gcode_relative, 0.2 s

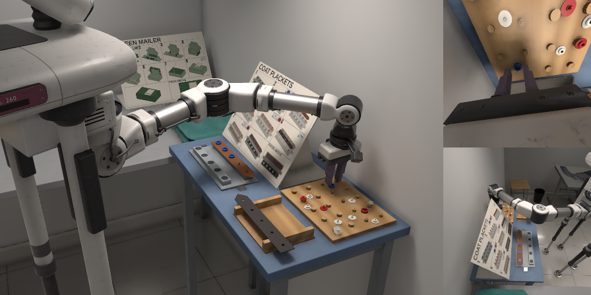R 791 -310 41, 4 12 -99, -95 31 -1, 25. Camera -254 -898 741, 63 63 -46, 70 -71 -1

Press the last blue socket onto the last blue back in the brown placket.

G91 G1 X-0.1 Y0.5 Z-2.1
